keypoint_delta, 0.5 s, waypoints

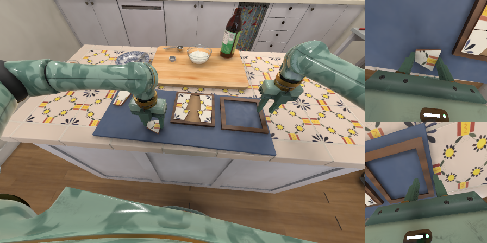R 325 408 350, 0 100 0, 99 0 -12, 36. L -112 433 299, -1 100 0, 99 0 -15, 54. Base. Head 11 54. Camera 1366, 0 81 58, 100 0 0

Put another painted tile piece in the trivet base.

R500500500 L514469504484499494517500505 B500500500 E499500
